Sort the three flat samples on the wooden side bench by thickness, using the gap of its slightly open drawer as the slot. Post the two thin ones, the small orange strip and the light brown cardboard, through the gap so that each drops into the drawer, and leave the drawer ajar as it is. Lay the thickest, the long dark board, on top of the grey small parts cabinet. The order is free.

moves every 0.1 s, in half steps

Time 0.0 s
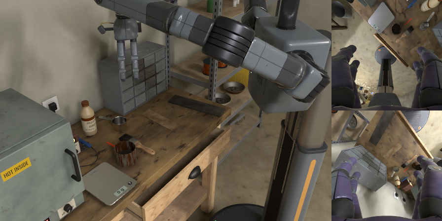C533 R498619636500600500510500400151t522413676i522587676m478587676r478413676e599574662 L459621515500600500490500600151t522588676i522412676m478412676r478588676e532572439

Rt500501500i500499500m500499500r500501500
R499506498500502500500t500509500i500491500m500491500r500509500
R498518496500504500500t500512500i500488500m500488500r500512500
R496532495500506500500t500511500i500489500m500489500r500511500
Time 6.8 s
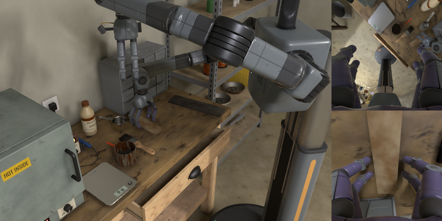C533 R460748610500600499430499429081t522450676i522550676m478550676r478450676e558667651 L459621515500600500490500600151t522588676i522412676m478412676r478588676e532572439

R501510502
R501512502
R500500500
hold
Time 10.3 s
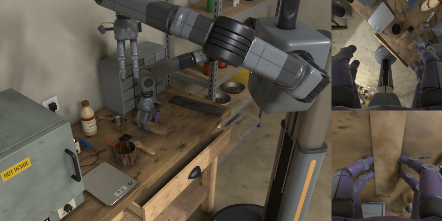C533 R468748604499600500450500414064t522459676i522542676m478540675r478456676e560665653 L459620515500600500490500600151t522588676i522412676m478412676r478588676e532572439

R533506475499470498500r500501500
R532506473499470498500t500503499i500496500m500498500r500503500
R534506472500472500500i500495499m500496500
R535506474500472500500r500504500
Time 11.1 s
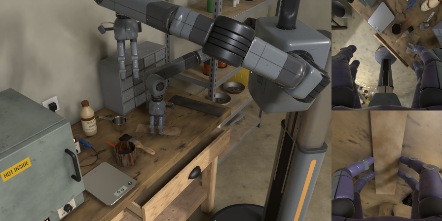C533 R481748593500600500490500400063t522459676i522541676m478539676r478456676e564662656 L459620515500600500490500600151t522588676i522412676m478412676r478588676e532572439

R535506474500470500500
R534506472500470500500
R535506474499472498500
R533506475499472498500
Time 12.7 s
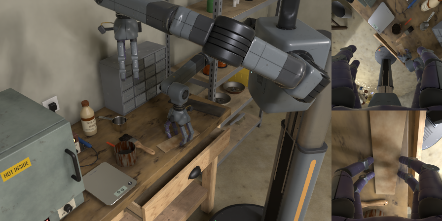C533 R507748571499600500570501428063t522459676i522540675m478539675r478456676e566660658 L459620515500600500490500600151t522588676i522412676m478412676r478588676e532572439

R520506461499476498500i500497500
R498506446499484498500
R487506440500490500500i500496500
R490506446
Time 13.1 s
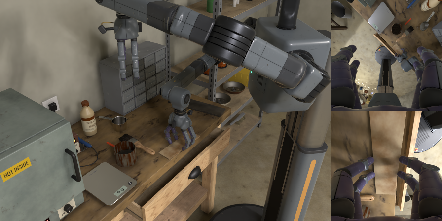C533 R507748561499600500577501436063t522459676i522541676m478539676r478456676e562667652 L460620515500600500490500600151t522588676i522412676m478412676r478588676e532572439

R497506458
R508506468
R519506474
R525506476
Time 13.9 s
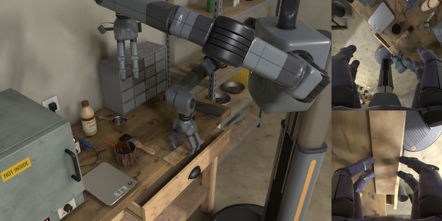C533 R513748551499600500577501436063t522459676i522540676m478539676r478456676e560673646 L459620515500600500490500600151t522588676i522412676m478412676r478588676e532572439

hold
hold
R500500500500500500500
hold
hold
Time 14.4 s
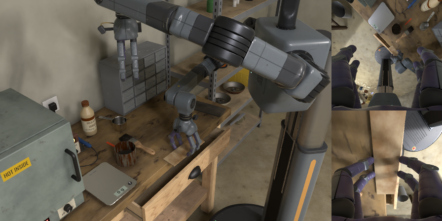C533 R513748551499600501577501437061t522459676i522540676m478539676r478457676e560673646 L459621515500600500490500600151t522588676i522412676m478412676r478588676e532572439

Rt500504500i500496500m500497500r500504500
R500500500
Rt500504500i500496500m500497500r500504500
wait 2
R500500500
hold
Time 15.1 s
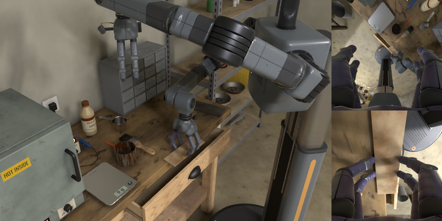C533 R513748551499600500577501436057t522462676i522539676m478537676r478460676e560673646 L459620515500600500490500600151t522588676i522412676m478412676r478588676e532572439

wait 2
Ri500496499m500497499r500502500
Rt500501500i500498500m500499500r500501500
Rt500499500i500501500m500501500r500499500
Rt500498500i500502500m500502500r500498500
Rt500497500i500504500m500504500r500497500
Rt500496500i500505500m500505500r500495500
Rt500490500i500510500m500511500r500490500
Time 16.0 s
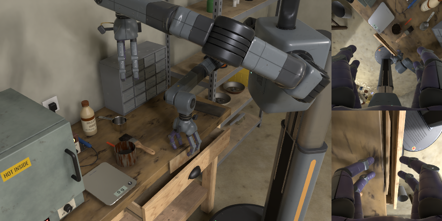C533 R513748551499600500577501436065t522458676i522543676m478541676r478456676e560673646 L459621515500600500490500600151t522588676i522412676m478412676r478588676e532572439

Rt500490500i500509500m500510500r500493500
Rt500493500m500508500r500495500
hold
hold
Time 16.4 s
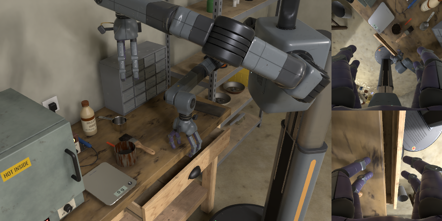C533 R513748551499600500577501436081t522450676i522550676m478550676r478450676e560673646 L459621515500600500490500600151t522588676i522412676m478412676r478588676e532572439

R502496499
R504490498499500498500
R504478498
R502470499
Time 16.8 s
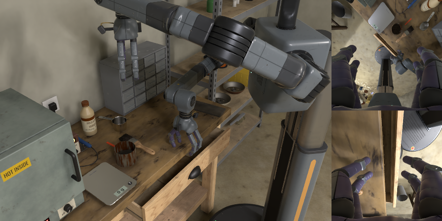C533 R513744551500600500577500436082t522450676i522551676m478550676r478449676e560673647 L459621515500600500490500600151t522588676i522412676m478412676r478588676e532572439

R500478500
R500492500
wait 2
Rt500499500i500501500m500501500r500499500
Rt500491502i500509501m500509501r500491501
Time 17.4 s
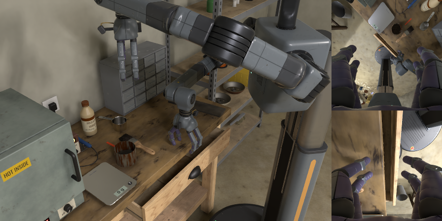C533 R513742551500600500577500436083t522449676i522551676m478551676r478449676e559672647 L459621515500600500490500600151t522588676i522412676m478412676r478588676e532572439

Rt500481503i500521502m500521502r500479502
Rt500470501i500529501m500531501r500471501
Rt500475498i500528498m500528498r500472498
Rt500485498
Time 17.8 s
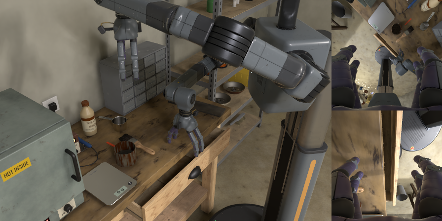C533 R513742551500600500577500436146t522418677i522583677m478584677r478417677e559672647 L459621515500600500490500600151t522588676i522412676m478412676r478588676e532572439

Rt500491498m500507498
Rt500494499
Rt500497499r500499500
Rt500505500i500497500m500497500r500503500
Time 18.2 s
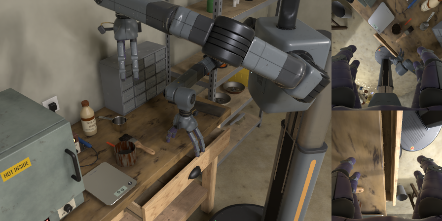C533 R513742551500600500577500436151t522410676i522587676m478587676r478412676e559672647 L459621515500600500490500600151t522588676i522412676m478412676r478588676e532572439

R500490500t500515500i500489500m500489500r500512500
R500478500i500488500m500488500r500512500
R494462502500496500500t500510500i500489500m500489500r500511500
R486450504500492500500t500506500i500489500m500489500r500511500
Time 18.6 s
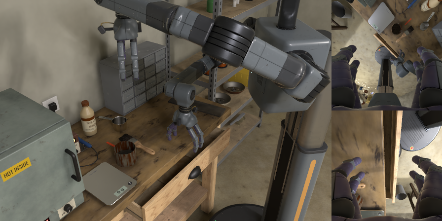C533 R512736551500600500579500438127t522427676i522573676m478573676r478427676e558671647 L459620515500600500490500600151t522588676i522412676m478412676r478588676e532572439

R466452506500484500500t500505500i500489500m500488500r500511500
R446460510502474499500t500505500i500489500m500488500r500511500
R431468512499466498500t500506500i500489500m500488500r500511500
R425474513499464498500t500507500i500488500m500488500r500512500
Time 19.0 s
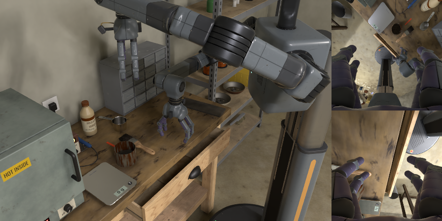C533 R500728554500600500590499456106t522434676i522559676m478558676r478441676e552668647 L459621515500600500490500600151t522588676i522412676m478412676r478588676e532572439

R425476513500464500500t500508500i500488500m500488500r500512500
R428474514501462502500t500509500i500488500m500488499r500512500
R428474514501462502500t500509500i500488494m500488493r500512494
R426474515501464502500t500509500i500488488m500488487r500512488
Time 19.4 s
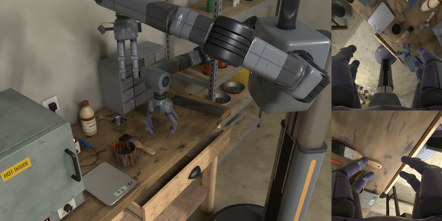C533 R485723556500600500598500481083t522444676i522546675m478545674r478454675e544665644 L459620515500600500490500600151t522588676i522412676m478412676r478588676e532572439

R425478513500464500500t500509500i500487481m500488482r500513481
R427484512500464500500t500511495i500489486m500490487r500511486
R427490512501464502500t500512489i500490492m500490493r500510492
R426492510499464503500t500512484i500490498m500490498r500509498
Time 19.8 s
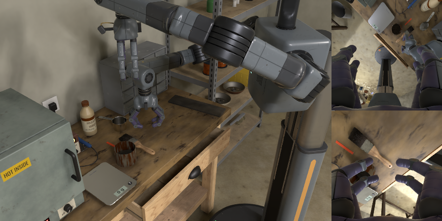C533 R466719559501600500599499513050t522460668i522529657m478529657r478471657e537662639 L459621515500600500490500600151t522588676i522412676m478412676r478588676e532572439

R428496509499464503500t500512485i500494499m500494499r500506499
R428502509501464502500t500510490i500494499m500494499r500506499
R427510508501462502500t500508496i500496500r500504500
R424514507499462503500t500506499i500497500m500497500
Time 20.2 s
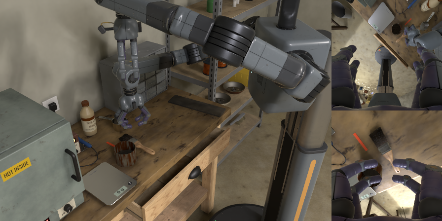C533 R450720561501600500591499541030t522473656i522522656m478522656r478478656e529659633 L459620515500600500490500600151t522588676i522412676m478412676r478588676e532572439

R424518507499464503500t500505500
R427522508501464502500t500503500r500501500
R428524505501464502500t500505498i500494497m500495497r500506497
R428526505499464503500t500501500i500499500m500499500r500501500
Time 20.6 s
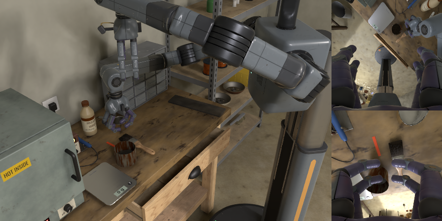C533 R433725563502600500576499565021t522478655i522519655m478519655r478481655e521657624 L459621515500600500490500600151t522588676i522412676m478412676r478588676e532572439

R432532503500466504500t500504498i500494497m500494497r500506497
R439540505500470504500t500501501i500503501m500502501r500497501
R458548503501478502500i500503501m500503501
R477554501501488502500m500504502
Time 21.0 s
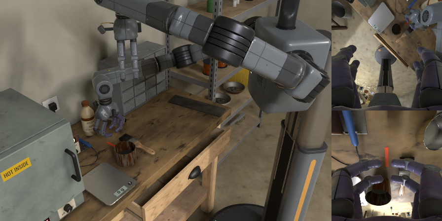C533 R422734564502600500562499579021t522479656i522520655m478520655r478480655e515655612 L459621515500600500490500600151t522588676i522412676m478412676r478588676e532572439

R491546500
R498532501
R501518502
hold
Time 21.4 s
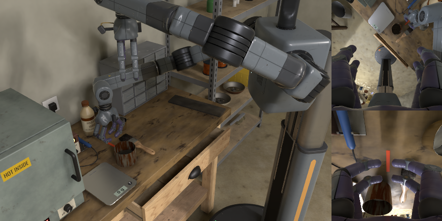C533 R421740564501600500561499579022t522479656i522521656m478521656r478479656e515656609 L459620515500600500490500600151t522588676i522412676m478412676r478588676e532572439

hold
hold
R502510499
R500520500
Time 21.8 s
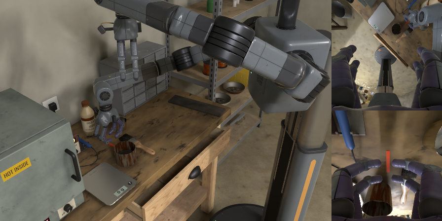C533 R421742564500600500561500579022t522479656i522521656m478521656r478479656e515657609 L459621515500600500490500600151t522588676i522412676m478412676r478588676e532572439

R500532500498502501500
R500538500499504503500
R500534500501504502500
R500522500
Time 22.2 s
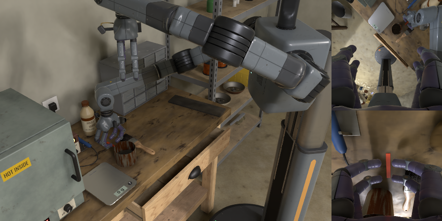C533 R421749564500600500563500578022t522479656i522521656m478521656r478479656e515659607 L459621515500600500490500600151t522588676i522412676m478412676r478588676e532572439

R500510500
hold
hold
hold
R499502498
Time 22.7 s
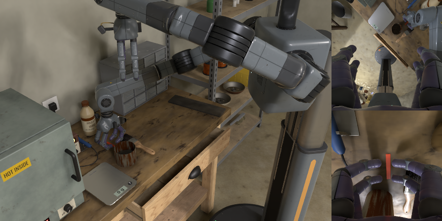C533 R421750564499600500563500578022t522479656i522521656m478521656r478479656e515659606 L459621515500600500490500600151t522588676i522412676m478412676r478588676e532572439

R498506496
R498508496
R498508496
R497508499
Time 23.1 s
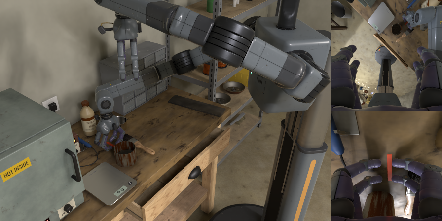C533 R420752563500600500563500578022t522479656i522521656m478521656r478479656e515659605 L459621515500600500490500600151t522588676i522412676m478412676r478588676e532572439

R500510500
R500510500
R500512500
R500500500
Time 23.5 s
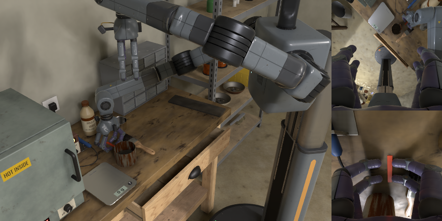C533 R420754563499600500563500578022t522480656i522521655m478521655r478479655e515659603 L460620515500600500490500600151t522588676i522412676m478412676r478588676e532572439

hold
Rt500499500
R500500500
hold
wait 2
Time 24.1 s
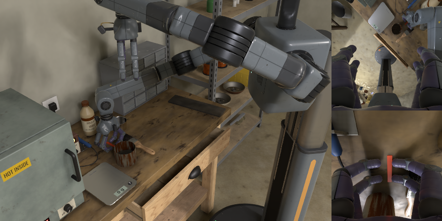C533 R420753563499600500563500578023t522479656i522521656m478521656r478479656e515659604 L459620515500600500490500600151t522588676i522412676m478412676r478588676e532572439

R500502500t500504500i500496500m500496500r500504500
Rt500505500i500495500
Rm500496500r500505500
Rt500503500i500495500m500496500r500504500
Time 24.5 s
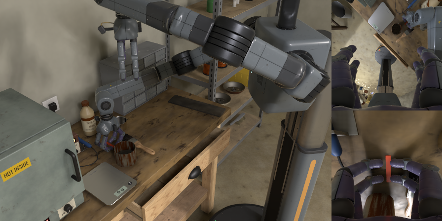C533 R420754563499600500563500578014t522483656i522517655m478517655r478483655e515659604 L459620515500600500490500600151t522588676i522412676m478412676r478588676e532572439

Rt500503500i500495500m500496500r500504500
Rm500496500r500504500
Rt500503501i500496501m500496501r500504501
Rt500503501i500496501m500496501r500504501
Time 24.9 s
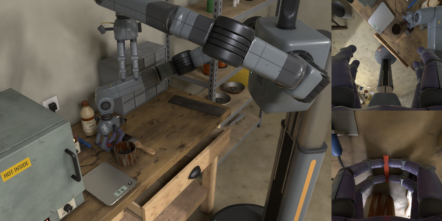C533 R420753563499600500563500578006t522487656i522512656m478513656r478487656e515659604 L459620515500600500490500600151t522588676i522412676m478412676r478588676e532572439

Rt500504500i500500501m500500501r500500501
Rt500500498i500497498m500498498r500502498
R500506500499502498500t500502497i500494496m500495496r500505496
Ri500494496
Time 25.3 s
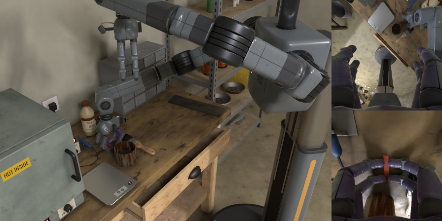C533 R420754563500600500564500577006t522487655i522512656m478513656r478487656e515659603 L459620515500600500490500600151t522588676i522412676m478412676r478588676e532572439

R500502500500500500500r500506497
Ri500494497m500494497r500507497
Rt500503498i500493496r500508496
Rt500504498m500493496
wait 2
R500494500
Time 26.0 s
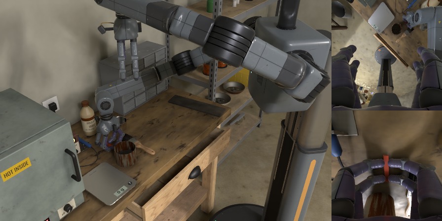C533 R420753563500600500564500577006t522487655i522512656m478513655r478487656e515659603 L459620515500600500490500600151t522588676i522412676m478412676r478588676e532572439

R502486499
R502480499
R502476499
R503466497
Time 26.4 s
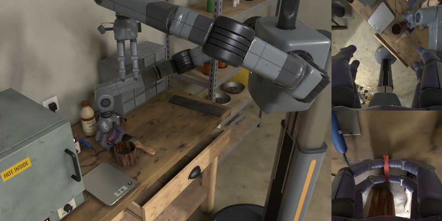C533 R421749563500600500564500577006t522487655i522512656m478513655r478487656e515659606 L459621515500600500490500600151t522588676i522412676m478412676r478588676e532572439

R507454495
R509438492
R513426490
R523420482499492498500
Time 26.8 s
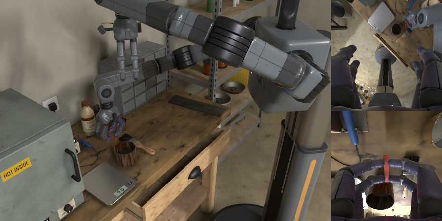C533 R423734561499600500563501578006t522487655i522512656m478513655r478487656e515656612 L459621515500600500490500600151t522588676i522412676m478412676r478588676e532572439

R533426475499484498500
R540456467501474497500
R547486462501466497500
R548500460499464498500
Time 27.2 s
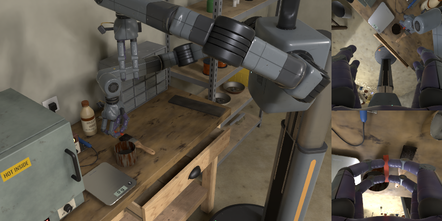C533 R433726553499600500545500589006t522487656i522512656m478513655r478487656e517655617 L459620515500600500490500600151t522588676i522412676m478412676r478588676e532572439

R546502460499464498500
R547502462499464498500
R549500463500464500500
R549500461500464500500
